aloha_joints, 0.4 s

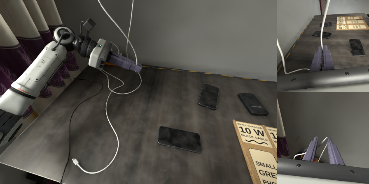R joints 113 7 -66 90 -138 89 64, 577 59 487, 95 20 -26, 21 -98 0, 30. L joints 57 28 -34 77 -76 78 -52, 567 45 165, 7 -91 -42, -100 -8 2, 5. Torso joints 216. Base. Head 5 44. Camera 152 7 439, 72 6 -69, 9 -100 0
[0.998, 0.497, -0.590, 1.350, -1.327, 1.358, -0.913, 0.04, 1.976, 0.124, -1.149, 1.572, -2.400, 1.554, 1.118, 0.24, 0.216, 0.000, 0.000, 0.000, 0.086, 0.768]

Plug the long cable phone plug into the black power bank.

[0.999, 0.495, -0.591, 1.348, -1.328, 1.358, -0.913, 0.00, 1.996, 0.265, -1.071, 1.779, -2.286, 1.635, 1.053, 0.28, 0.216, 0.000, 0.000, 0.000, 0.087, 0.766]
